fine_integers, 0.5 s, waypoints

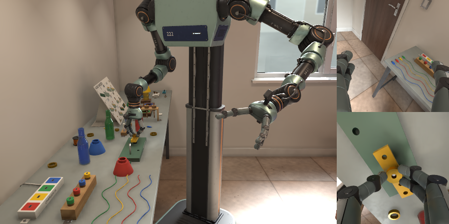R 204 -251 73, 0 -4 -100, 11 -99 4, 17, tips 0 -17 145, 12 16 146, -12 18 146. L 467 384 300, 88 -37 -29, -28 -91 32, 126, tips 0 75 145, 12 -74 147, -12 -74 147. Base. Camera 1205 618 577, -80 -53 -28, -54 84 -2
20384,-25150,7270,30994,1779,-54,1729,0,-1748,14511,1152,1620,14594,-1151,1763,14614,46652,38354,30040,22282,-708,15390,12610,0,7514,14544,1152,-7408,14653,-1151,-7408,14653,0,0,0

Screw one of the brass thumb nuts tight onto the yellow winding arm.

20635,-25258,7226,27235,-15014,-310,328,0,-63,13784,1151,408,14140,-1152,515,14178,46672,38305,30050,22293,-714,15384,12610,0,7516,14543,1151,-7410,14652,-1152,-7410,14652,72,41,-1
